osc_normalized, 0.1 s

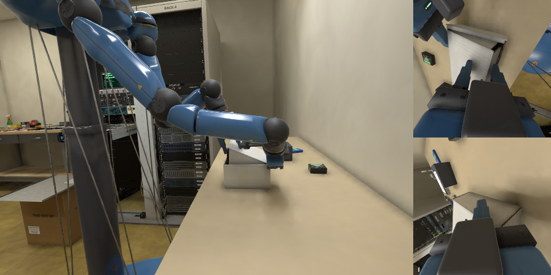R 640 -64 70, 7 76 -64, 0 -64 -76, 0. L 498 -53 133, 32 0 -95, -95 2 -32, 46. Base. Camera 545 -862 304, -17 97 -16, 99 16 -6

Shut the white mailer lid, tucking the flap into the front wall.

[0.000, 0.000, 0.000, 0.000, 0.000, 0.000, 1.00, -0.024, -0.001, -0.035, 0.000, 0.096, 0.006, -0.20, 0.000, 0.000, 0.000]
